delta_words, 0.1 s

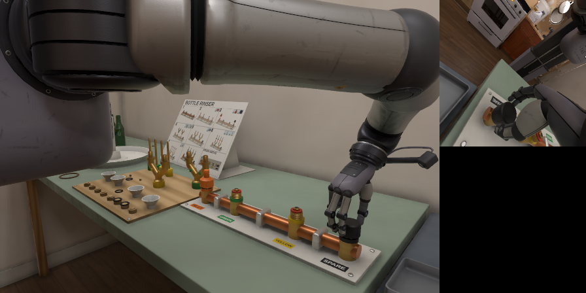R 235 251 501, 0 100 1, -87 1 -49, 46, tips 12 10 104, 20 69 106, 5 69 106, -9 33 55. Base. Camera 318, 0 20 98, 100 1 0

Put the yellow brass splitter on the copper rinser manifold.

R up 10 ccw 29 open 1t500500500i500500500m500500500r500500500 B500500500
